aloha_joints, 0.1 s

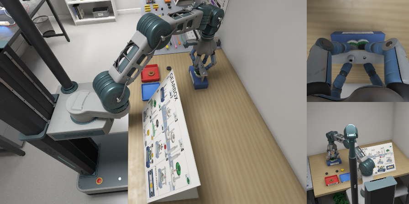R joints 12 -41 44 59 0 77 -16, 657 202 961, 0 0 -100, 71 70 0, 48, tips 0 -33 157, 34 0 157, 0 34 157, -34 0 157. Torso joints 579. Base. Camera 372 -467 1553, 1 61 -80, 99 -9 -5
[0.218, -0.719, 0.773, 1.032, 0.004, 1.336, -0.284, 0.30, 0.000, -0.033, 0.157, 0.034, 0.000, 0.157, 0.000, 0.034, 0.157, -0.034, 0.000, 0.157, 0.579, 0.000, 0.000, 0.000]

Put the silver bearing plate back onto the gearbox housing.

[0.219, -0.719, 0.775, 1.034, 0.003, 1.332, -0.284, 0.31, 0.000, -0.036, 0.157, 0.036, 0.000, 0.157, 0.000, 0.036, 0.157, -0.036, 0.000, 0.157, 0.580, 0.000, 0.000, 0.000]
